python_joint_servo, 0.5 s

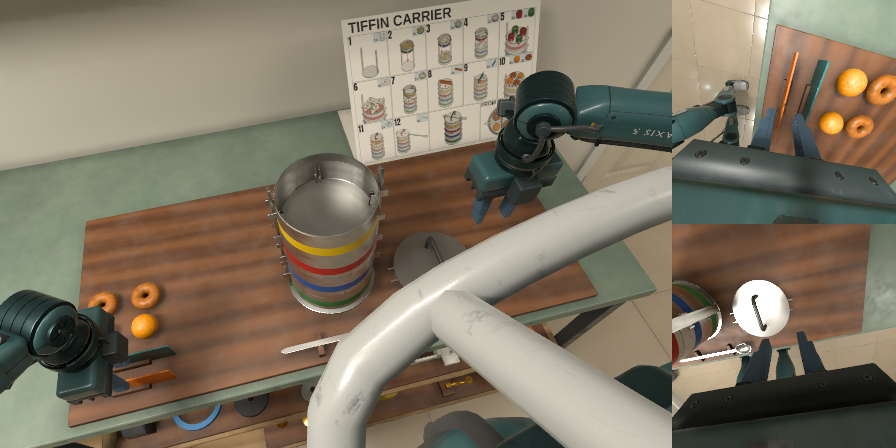R joints 105 59 -104 114 -84 86 60, 415 -254 194, 1 0 -100, -11 -99 0, 36. L joints 103 69 -122 108 89 -69 -58, 410 350 86, 0 -1 -100, 99 -11 0, 26. Torso joints 455. Base. Camera 129 99 748, 52 -18 -83, -35 -94 -2
right.servo_j([1.838, 1.029, -1.821, 1.993, -1.459, 1.494, 1.053])
right.gripper.move(0.036)
left.servo_j([1.800, 1.197, -2.131, 1.889, 1.550, -1.209, -1.014])
left.gripper.move(0.026)
torso.move(0.455)
base.move(0.000, 0.000, 0.000)

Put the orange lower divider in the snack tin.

left.servo_j([1.769, 1.211, -2.111, 1.875, 1.536, -1.205, -1.033])
